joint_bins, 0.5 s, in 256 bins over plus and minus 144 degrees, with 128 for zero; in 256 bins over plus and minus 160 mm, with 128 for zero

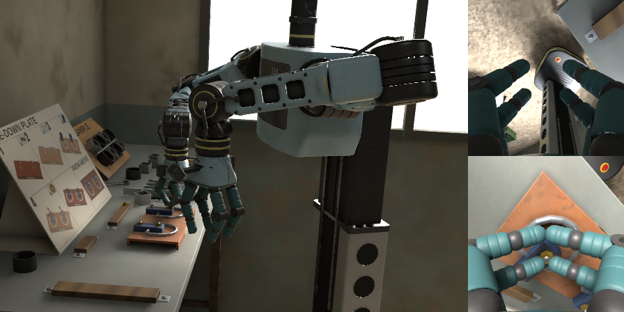R joints 52 58 -82 134 58 -86 -34, 304 -167 33, 0 0 -100, -34 94 0, 0, tips 19 -7 108, 19 7 108, -19 10 109, -19 -9 109. L joints 3 105 -9 132 98 -76 158, 340 337 171, 0 1 -100, 47 -88 -1, 33, tips 19 25 131, 19 -25 131, -19 -25 131, -19 25 131. Torso joints 754. Base. Camera 591 1291 546, -28 -93 -24, -96 28 4

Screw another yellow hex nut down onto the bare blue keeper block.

123 124 133 126 126 124 180 0 128 128 127 128 129 128 128 128 128 128 128 128 128 128 128 128 128 128 128 76 128 128 128 128 128 128 128 128 128 128 128 128 128 128 128 128
